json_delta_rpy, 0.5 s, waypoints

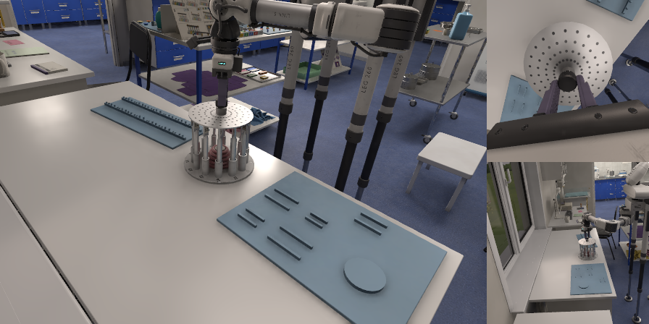R 614 -21 208, 1 1 -100, -76 -65 -1, 31. Base. Camera 1184 569 529, -64 -56 -53, -69 72 7

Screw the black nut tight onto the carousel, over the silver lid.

{"arm": {"position": {"x": 2.8, "y": 1.3, "z": -2.1}, "rotation": {"roll": -0.1, "pitch": 0.7, "yaw": -60.2}, "grip": 0.00}, "base": {"forward": 0.1, "left": -0.4, "turn_left": 0.0}}
